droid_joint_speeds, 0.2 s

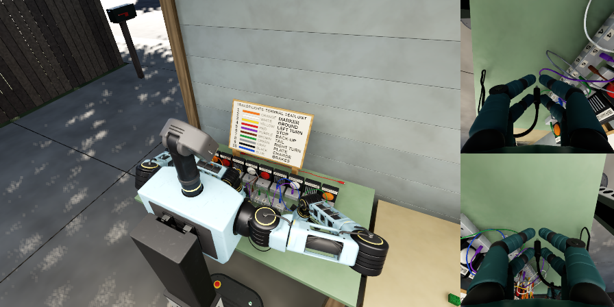R joints 89 84 -120 127 -104 52 59, 349 -269 146, 9 24 -97, -97 26 -3, 4, tips 19 -10 131, 19 10 131, -19 12 132, -19 -11 131. L joints 61 27 -93 117 -129 76 115, 351 -16 146, 16 -21 -97, 92 39 7, 4, tips 19 10 131, 19 -10 131, -19 -12 132, -19 11 132. Torso joints 821. Base. Camera -297 -388 1154, 63 41 -66, 48 -87 -9

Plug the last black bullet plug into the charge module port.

[-0.02, 0.11, 0.01, -0.02, 0.14, -0.14, -0.21, 0.96, 0.000, 0.000, 0.000, 0.000, 0.000, 0.000, 0.000, 0.000, 0.000, 0.000, 0.005, -0.001, 0.02, -0.05, -0.03, -0.05, 0.00, -0.13, 0.10, 0.96, 0.000, 0.000, 0.000, 0.000, 0.000, 0.000, 0.000, 0.000, 0.000, 0.000, 0.000, 0.000, 0.000, 0.000, 0.000, 0.00]
